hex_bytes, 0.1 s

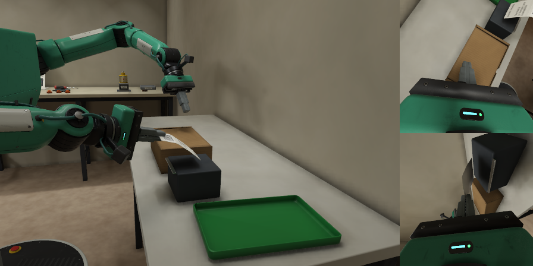R -93 186 622, 70 24 67, -25 96 -8, 0. L -43 176 927, 34 81 -48, -80 -1 -60, 0. Base. Camera 1156, 1 27 96, 100 -3 0

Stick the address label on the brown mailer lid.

7327F28A2800800800FFC800800800800800800FFF800800800
